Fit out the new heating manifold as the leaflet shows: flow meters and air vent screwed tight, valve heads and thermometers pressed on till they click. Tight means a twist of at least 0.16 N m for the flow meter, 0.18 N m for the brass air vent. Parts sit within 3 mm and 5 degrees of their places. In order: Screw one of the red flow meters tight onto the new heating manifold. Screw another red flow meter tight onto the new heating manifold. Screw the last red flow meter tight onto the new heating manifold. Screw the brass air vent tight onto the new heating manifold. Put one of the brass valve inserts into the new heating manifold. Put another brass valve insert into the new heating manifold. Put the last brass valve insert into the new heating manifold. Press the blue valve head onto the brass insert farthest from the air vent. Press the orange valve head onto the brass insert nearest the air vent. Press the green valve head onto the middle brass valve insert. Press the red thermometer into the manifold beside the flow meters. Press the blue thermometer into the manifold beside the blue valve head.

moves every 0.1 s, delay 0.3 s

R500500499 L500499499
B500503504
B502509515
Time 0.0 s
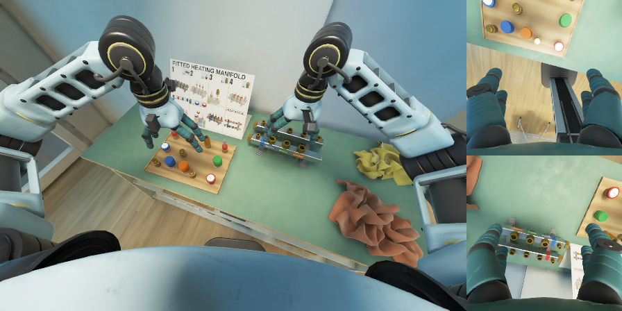C557 R543586324500600500400500509112t519434631i519566631m481566631r481434631e601562285 L463581314500600500600500491111t519566631i519434631m481434631r481566631e396552290 E505557

R499499499 B503518529
L496501500 B504528544
B504536556
B505542565
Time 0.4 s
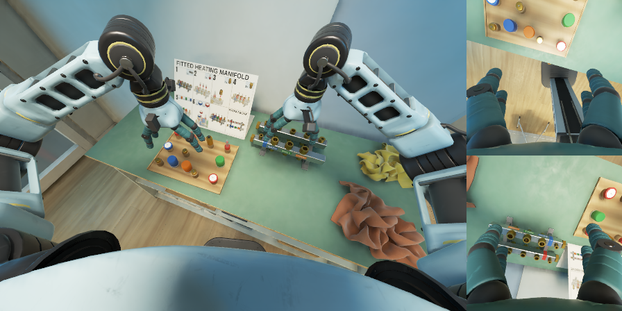C557 R543586324499600500400499509112t519434631i519566631m481566631r481434631e601562284 L463581314499600500600501491111t519566631i519434631m481434631r481566631e396552292 E505557

B505546572
B506548575
B505547575
B505545571
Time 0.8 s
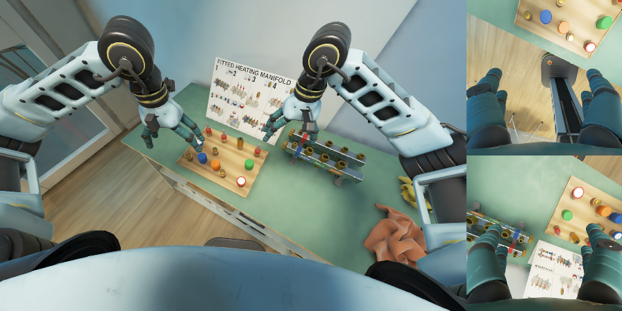C557 R543586324500600500400500509112t519434631i519566631m481566631r481434631e600562285 L463581314500600500600500491111t519566631i519434631m481434631r481566631e395552290 E505557

B505541564
B505535555
B503527543
B502518529
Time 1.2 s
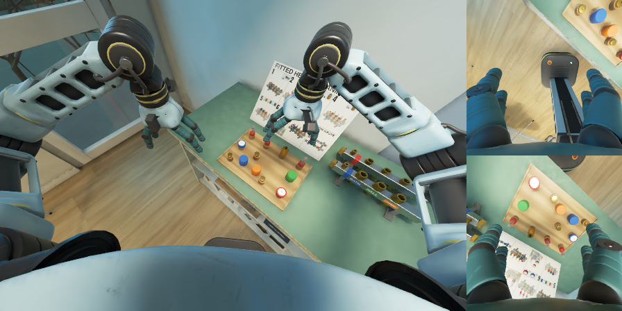C557 R543585324500600500400500509112t519434631i519566631m481566631r481434631e605562282 L463581314500600500600500491111t519566631i519434631m481434631r481566631e400552292 E505557

B502508514
B506497503
B513486499
B520480499
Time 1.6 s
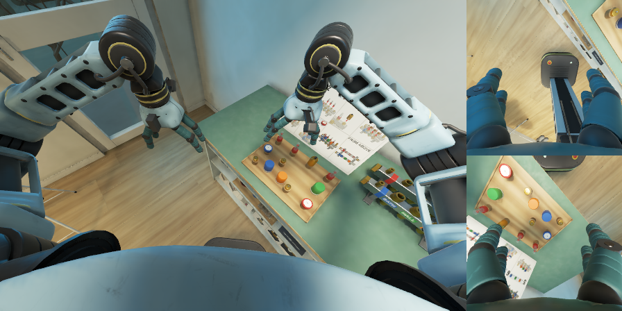C557 R544585324500600500400500509112t519434631i519566631m481566631r481434631e603562285 L464581314500600500600500491111t519566631i519434631m481434631r481566631e398552290 E505557

B519481500
B511489500
hold
hold
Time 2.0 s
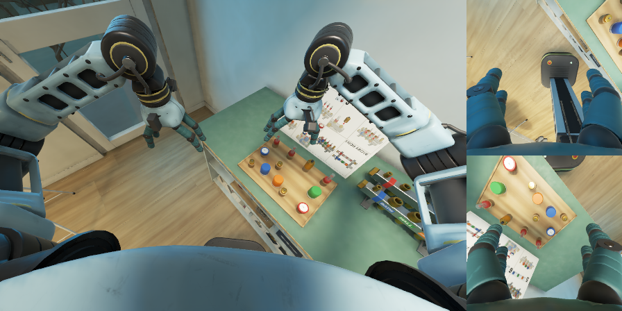C557 R544585325500600500400500509112t519434631i519566631m481566631r481434631e602562286 L464581315500600500600500491111t519566631i519434631m481434631r481566631e397553292 E505557

hold
hold
hold
hold
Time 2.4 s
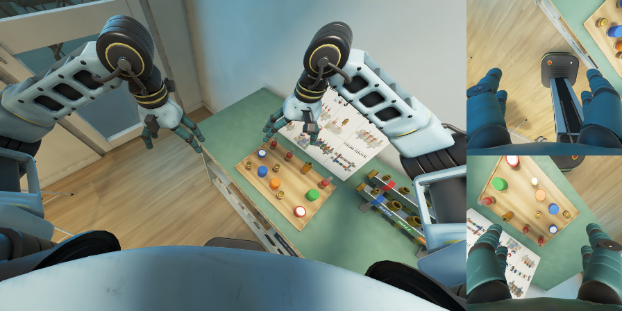C557 R543585324500600500400500509112t519434631i519566631m481566631r481434631e602562286 L463581314500600500600500491111t519566631i519434631m481434631r481566631e396552291 E505557

hold
hold
hold
hold
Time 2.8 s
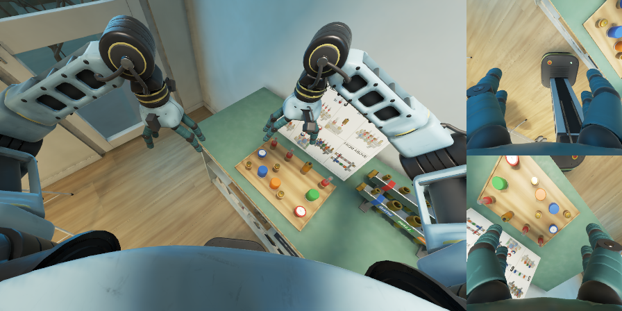C557 R543586324500600500400500509112t519434631i519566631m481566631r481434631e601562285 L463581314500600499600500491111t519566631i519434631m481434631r481566631e396552290 E505557

hold
hold
hold
R500501498 L500501498
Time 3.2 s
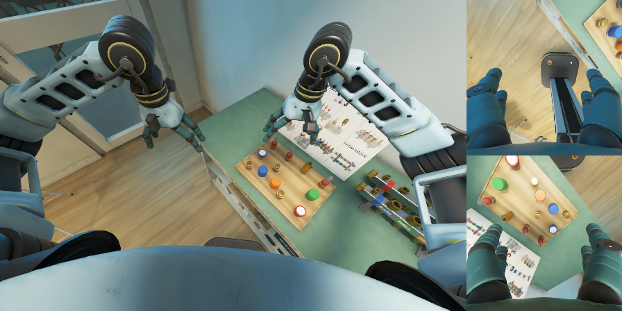C557 R543585324500600500400500509112t519434631i519566631m481566631r481434631e601562286 L463581314500600500600500491111t519566631i519434631m481434631r481566631e396552291 E505557

R500506499e500507500 L500506499e501507500
R500515499e500515500 L500515499e500515500
R500524499e500523500 L500524499e500524500
R500532499e500529499 L500532499e500529499
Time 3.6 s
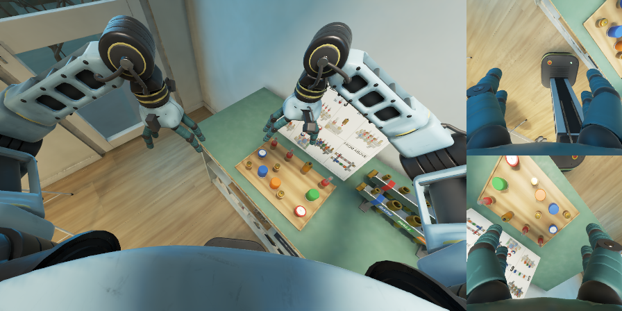C557 R543586324500600500400500509112t519434631i519566631m481566631r481434631e601562285 L463581314500600500600500491111t519566631i519434631m481434631r481566631e396552290 E505557

R500529499e500528499 L500529499e500527500
R501527499e500526500 L500527499e500526500
R501526499e500526500 L500525499e500526501
R501527499e500527500 L500527499e501528501
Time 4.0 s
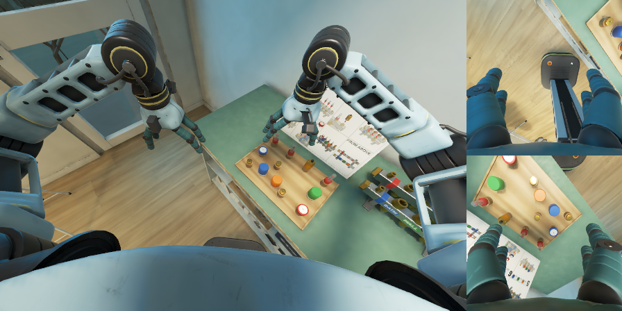C557 R543587324500600500400500509112t519434631i519566631m481566631r481434631e601561285 L463583314500600499600500491111t519566631i519434631m481434631r481566631e396552290 E505557

R500527499e499528500 L500527499e501528501
R500525499e499526501 L501525499e501526501
R500524499e499526501 L501524499e501526501
R500520499e499524502 L500520499e502524502
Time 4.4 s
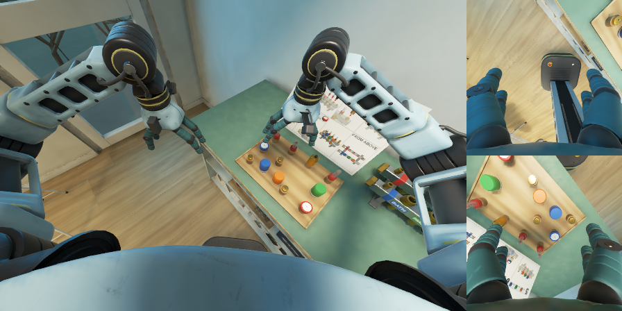C557 R543587324500600500400500509112t519434631i519566631m481566631r481434631e601562285 L463583314500600500600500491111t519566631i519434631m481434631r481566631e396553290 E505557

Re498517502 Le501518502
hold
hold
hold
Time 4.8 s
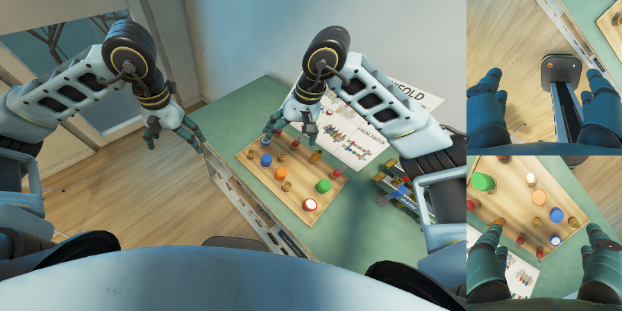C557 R543586324500600500400500509112t519434631i519566631m481566631r481434631e601561285 L463582314500600500600500491111t519566631i519434631m481434631r481566631e396552290 E505557

hold
E493498
E472492
E439483
E406473
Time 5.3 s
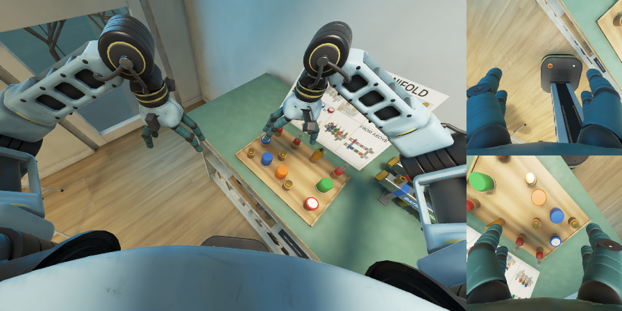C557 R543585324500600500400500509112t519434631i519566631m481566631r481434631e601562286 L463581314500600500600500491111t519566631i519434631m481434631r481566631e396552290 E505557

E381465
L501500499 E372463
E380465
R501500499 E405473
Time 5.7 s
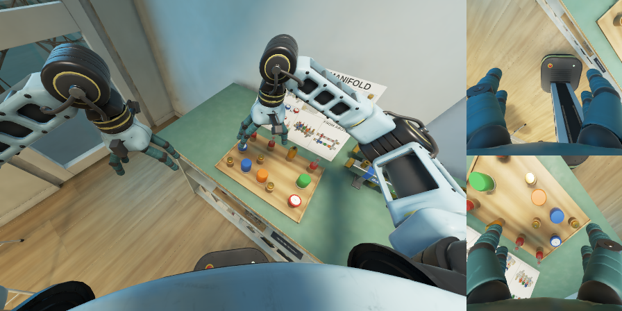C553 R518587331500600500401500483112t519434631i519566631m481566631r481434631e584563308 L443582300500600500598500517111t519566631i519434631m481434631r481566631e385554260 E490553

E440483
hold
hold
hold
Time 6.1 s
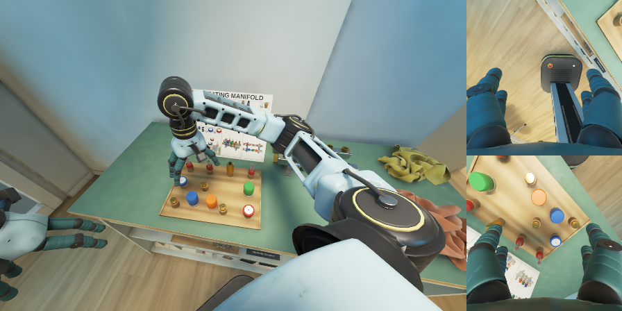C545 R470590324500600500421500439112t519434631i519566631m481566631r481434631e538566335 L418585263500600500579500561111t519566631i519434631m481434631r481566631e385557200 E463545

hold
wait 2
R498500503500498500500t500506500i500494500m500494500r500506500
R496501506500494500500t500512500i500488500m500488500r500512500e499493501
R494502510500488500500t500512500e499488502
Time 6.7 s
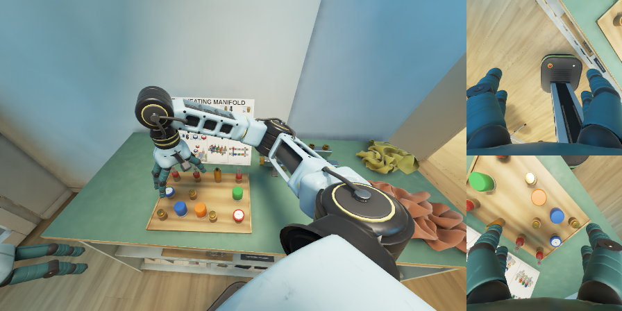C544 R463590322500600500425500434112t519434631i519566631m481566631r481434631e531566337 L416586257500600500575500566111t519566631i519434631m481434631r481566631e387557192 E459544

R493503512500483500500t500511500i500489500m500489500r500511500e501483503
R492503513500476500500t500511500i500489500m500489500r500511500e500480503
R491502514500470501500t500511500i500489500m500489500r500511500e501477503
R491502514500466501500t500511500i500489500m500489500r500511500e502474503
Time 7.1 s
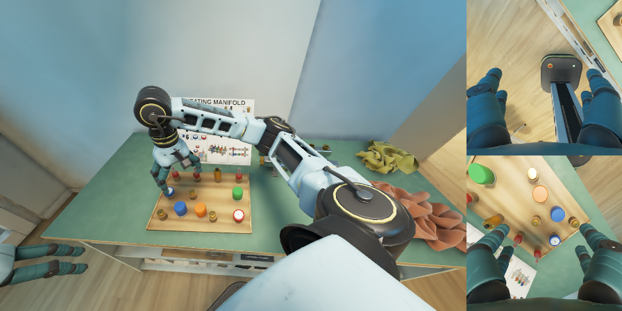C544 R462591323500600500429500430096t519444631i519557632m481557632r481443632e531565337 L416586257500600500575500566111t519566631i519434631m481434631r481566631e387557192 E459544

R491503514500465501500t500511500i500489500m500489500r500511500e498481501
R492503514500464501500t500511500i500489500m500489500r500511500e496489500
R492503513500464501500t500511500i500489500m500489500r500511500e494495499
R492504513501464501500t500512500i500489500m500489500r500511500e494498499 L501500499
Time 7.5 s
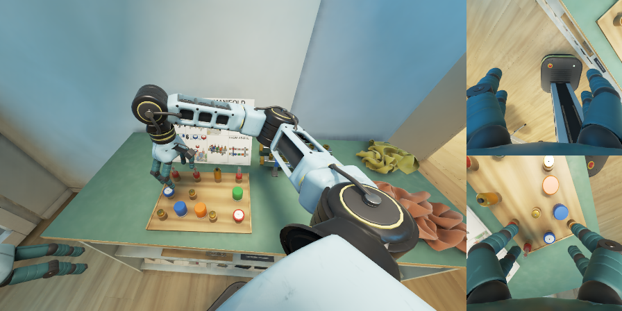C544 R459591328501600499457500410069t519458631i519544632m481544632r481456632e531558338 L416585257500600500575500566111t519566631i519434631m481434631r481566631e387557192 E459544

R492503513501464500500t500512500i500488500m500488500r500512500
R491504513501464500500t500506499i500488499m500488499r500512499
R491504513500463500500t500506499i500494499m500494499r500506499
R491504513500463501500t500504500i500494500m500494500r500506500
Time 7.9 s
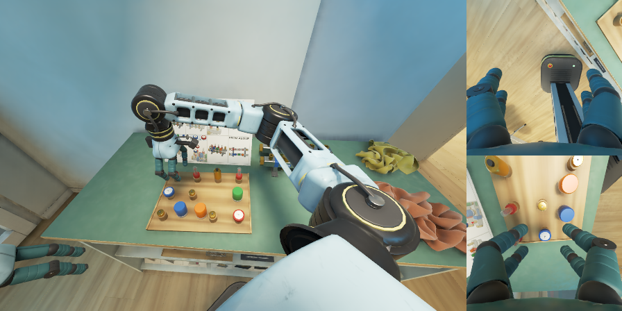C544 R456593333500600499495499400043t519472632i519531632m481531632r481469632e530555338 L416586257500600500575500566111t519566631i519434631m481434631r481566631e387557191 E459544

R492504513500463501500t500503500i500496499m500496499r500504499
R492504513501464501500t500510497i500484495m500484495r500516495
R492505513501464500500t500504499i500494499m500494499r500506499
R492505513501464500500t500509497i500487496m500487496r500513496
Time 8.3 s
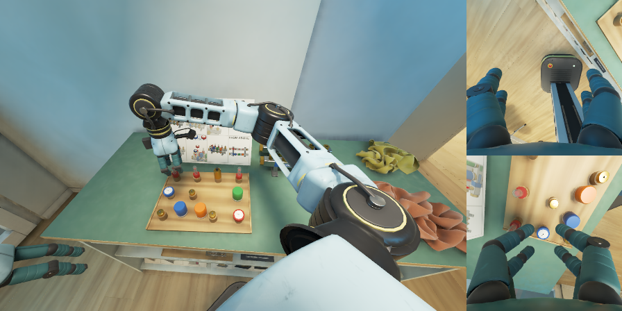C544 R453594336501600499530499404028t519479631i519523631m481523631r481477631e528555337 L416586257500600500575500566111t519566631i519434631m481434631r481566631e387557191 E459544

R492505513500464500500t500495501i500506502m500506502r500494502
R492505513500464501500t500495502i500506502m500506502r500494502
R492506513500463501500
R492506513501463501500
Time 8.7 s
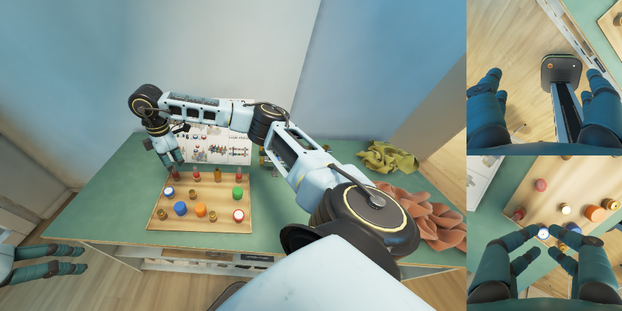C544 R450596341501600500568499427009t519487629i519512628m481512628r481488628e525555337 L416586257500600500575500566111t519566631i519434631m481434631r481566631e387557191 E459544

R492507513501463500500
R492507512501464500500
R492508512500464500500
R493508512500464501500
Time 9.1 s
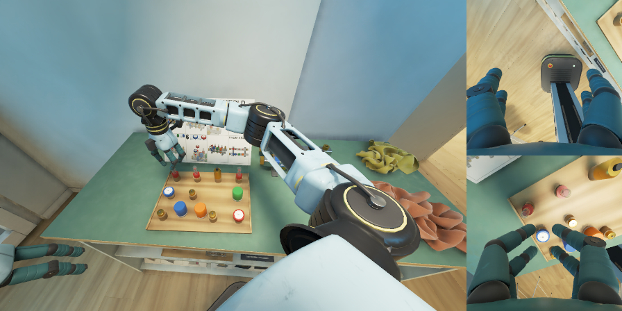C544 R447598345500600499589499455022t519481631i519518631m481518631r481482631e522555336 L416586257500600500575500566111t519566631i519434631m481434631r481566631e387557191 E459544

R493508511500463501500
R494509511500464501500
R494511510500464500500
R494512509501468500500
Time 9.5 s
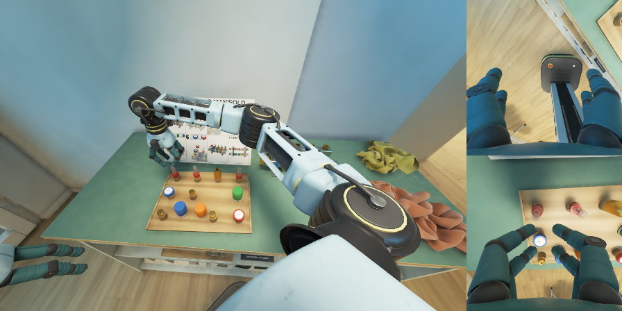C544 R444601350501600500600499498022t519481631i519519631m481519631r481481631e519555335 L416586257500600500575500566111t519566631i519434631m481434631r481566631e387557191 E459544

R495513508501472500500
R497512505501479501500
R499511503500486501500
R500508501
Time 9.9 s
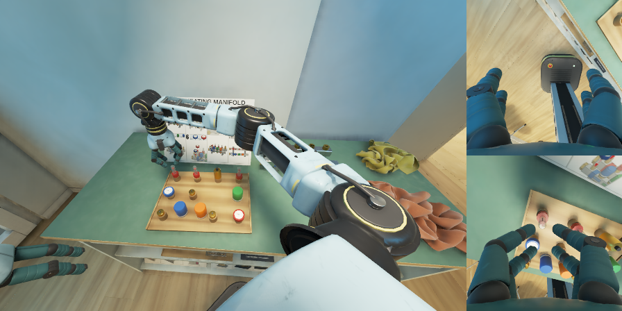C544 R442604353501600499595499531022t519481631i519519631m481519631r481481631e516555333 L416586257500600500575500566111t519566631i519434631m481434631r481566631e387557191 E459544

hold
hold
hold
hold
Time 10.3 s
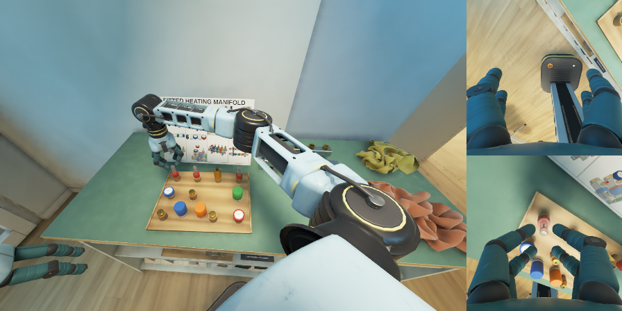C544 R441608354500600500587500549022t519481631i519519631m481519631r481481631e515557333 L416586257500600500575500566111t519566631i519434631m481434631r481566631e387557191 E459544

hold
hold
R502499499
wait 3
R501506500t500504500i500496500m500496500r500504500
R501515500t500506498i500492498m500492498r500508498
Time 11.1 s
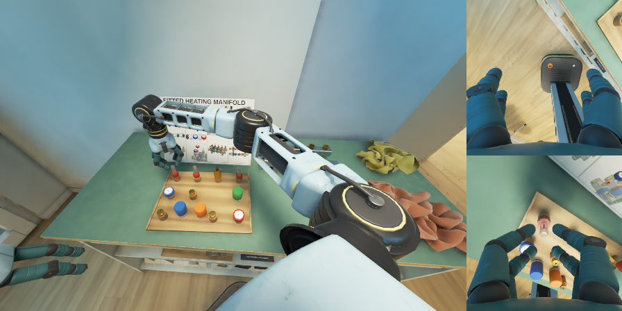C544 R441608354500600500587500549022t519481631i519519631m481519631r481481631e515557333 L416586257500600500575500566111t519566631i519434631m481434631r481566631e387557191 E459544

R501527500t500504500i500497500m500497500r500503500
R501535499t500507498i500490497m500490497r500510497
R501536499t500499501i500502501m500502501r500498501
R501532499t500505499i500492498m500492498r500508498
R501524499t500502501i500499502m500499502r500501502
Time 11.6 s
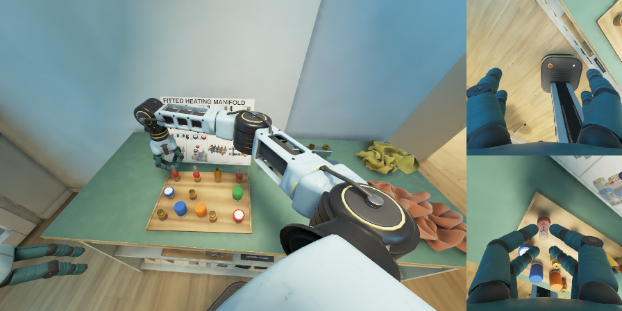C544 R441611354500600500587500549014t519485631i519515630m481515630r481485630e515558333 L416586257500600500575500566111t519566631i519434631m481434631r481566631e387557191 E459544

R502517499t500504500
Rt500503501i500499502m500499502r500501502
Rt500504501i500497501m500497501r500503501
R501501500t500504500i500495500m500495500r500505500
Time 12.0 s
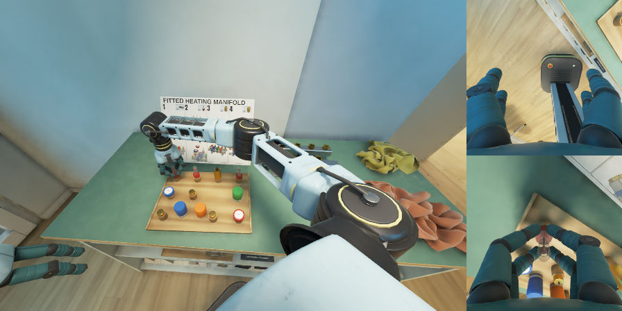C544 R441622354500600500587500549004t519489630i519510629m481509629r481491629e514563332 L416586257500600500575500566111t519566631i519434631m481434631r481566631e387557191 E459544

Rt500503499i500495498m500495498r500505498
Rt500514493i500479489m500480489r500521489
Rt500520488i500471481m500471481r500529481
Rt500519489i500472482m500472482r500528482
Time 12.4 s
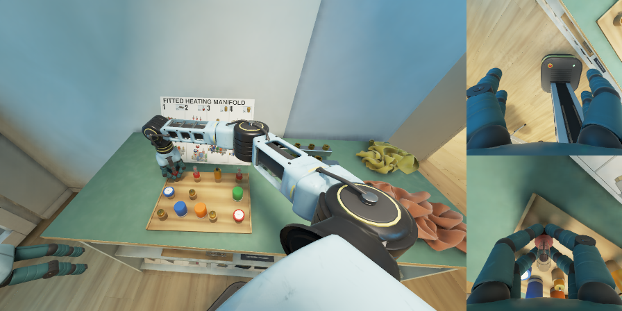C544 R441625354500600500587500549000t519492632i519508632m481508632r481492632e514564332 L416586257500600500575500566111t519566631i519434631m481434631r481566631e387557191 E459544

Ri500473483m500473483r500527483
R501498499
R501493499
R502486500500499500500
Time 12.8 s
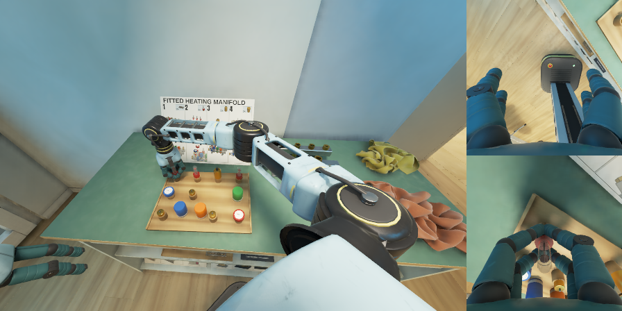C544 R441625354500600500587500549000t519495630i519505630m481505630r481495630e514564332 L416586257500600500575500566111t519566631i519434631m481434631r481566631e387557191 E459544

R507477503
R515469507500498500500
R530465514500497500500
R543465520500495500500t499518490i500472482m500472482r500528482
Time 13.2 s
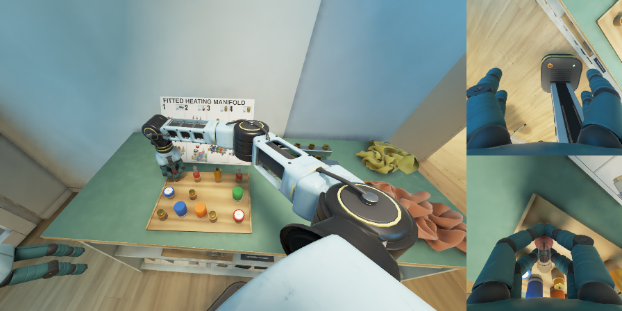C544 R441623354500600500587500550000t519495630i519505630m481505630r481495630e514563332 L416586257500600500575500566111t519566631i519434631m481434631r481566631e387557191 E459544

R554469525500493500500t499521488i500469478m500469478r500531478
R561474526500492500500t499523486i500466475m500466475r500534475
R564478526499491499500t500524485i500465473m500465473r500535473
R566481525499490499500
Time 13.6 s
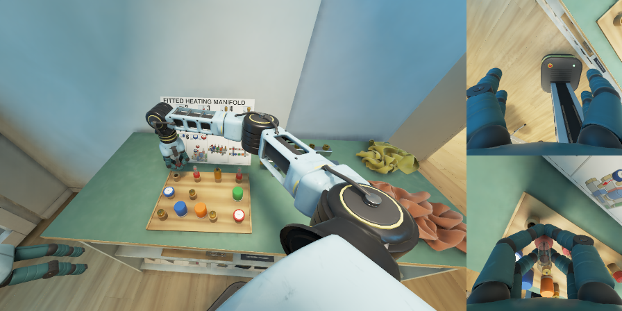C544 R448614358500600500585500552000t519495630i519505630m481505630r481495630e522559335 L416586257500600500575500566111t519566631i519434631m481434631r481566631e387557191 E459544

R567483524499489499500
R568486523500489499500t499523485
R569487522500489499500
R569489521500489499500
